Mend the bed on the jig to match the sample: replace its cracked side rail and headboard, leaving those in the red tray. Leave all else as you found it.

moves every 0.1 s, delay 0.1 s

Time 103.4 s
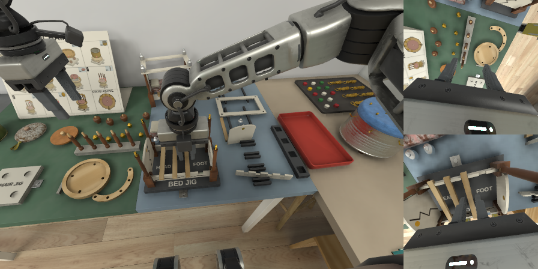C549 R489596314500600500600500509021e555514312 L422561326500600500509500400059e382508266 E494549

hold
R500500500500500500479
hold
hold
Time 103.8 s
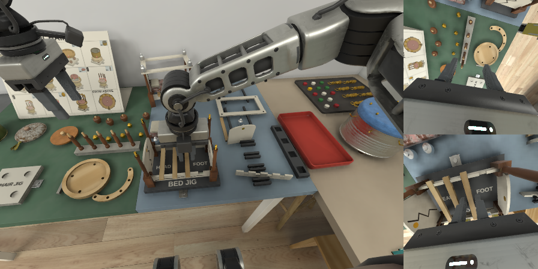C549 R489597314500600500600500509012e555514312 L422561326500600500509500400059e382508266 E494549

hold
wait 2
R500493500
R500485501
R501477505
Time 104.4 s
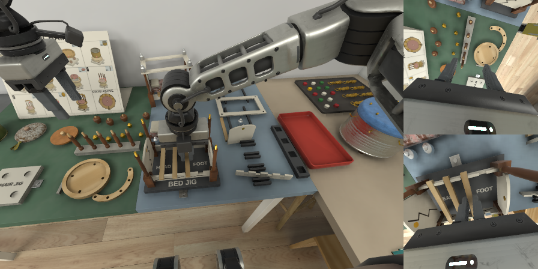C549 R489595314500600500600500509011e556514312 L422561326500600500509500400059e382508266 E494549

R502474512
R505481526
R508491540
R510498549
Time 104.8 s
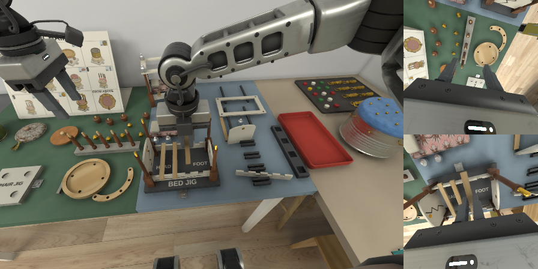C549 R490586320500600500600500509011e558510311 L422561326500600500509500400059e382508266 E494549

R511500553
R512502550
R516504543
R527511530
